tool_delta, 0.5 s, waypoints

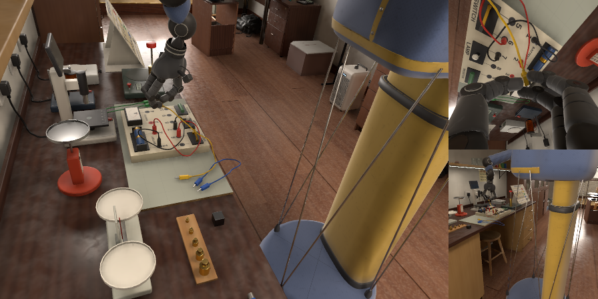R -163 504 919, -27 96 8, -67 -13 -73, 0, tips 0 -11 159, 15 15 163, -15 0 156. Base. Camera 1431, 5 59 81, 100 -9 0

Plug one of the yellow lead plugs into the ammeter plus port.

R441481519524550572500t500515491i500477485m500495496 B500500500
